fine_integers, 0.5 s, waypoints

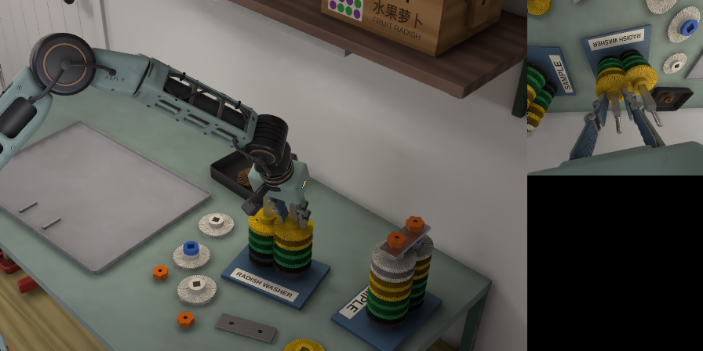R 687 -167 169, 41 14 -90, -34 94 -1, 32. Base. Camera -165 -939 1116, 57 57 -59, 71 -70 0
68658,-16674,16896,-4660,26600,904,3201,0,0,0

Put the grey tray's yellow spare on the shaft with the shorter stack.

68659,-16676,16830,-4538,26612,867,4702,35,13,-1
